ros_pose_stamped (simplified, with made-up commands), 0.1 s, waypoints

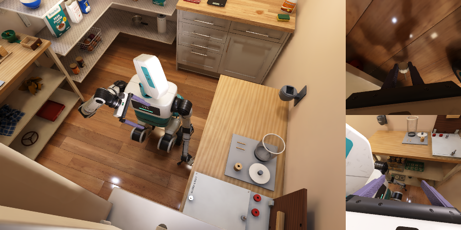R 290 77 1020, -22 70 -68, 98 14 -17, 128. L 107 368 45, -32 18 -93, -50 -87 0, 36. Base. Camera 777 418 1982, -49 -17 -86, -34 94 0
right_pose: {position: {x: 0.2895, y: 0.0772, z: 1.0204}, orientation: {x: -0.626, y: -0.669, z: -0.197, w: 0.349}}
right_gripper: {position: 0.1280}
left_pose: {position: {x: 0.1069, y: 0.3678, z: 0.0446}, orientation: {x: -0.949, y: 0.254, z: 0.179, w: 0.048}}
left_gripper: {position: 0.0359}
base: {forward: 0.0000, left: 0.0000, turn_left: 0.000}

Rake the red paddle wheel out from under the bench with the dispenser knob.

left_pose: {position: {x: 0.1024, y: 0.3969, z: 0.0368}, orientation: {x: -0.901, y: 0.387, z: 0.178, w: 0.075}}
left_gripper: {position: 0.0259}
base: {forward: 0.0002, left: 0.0000, turn_left: 0.000}
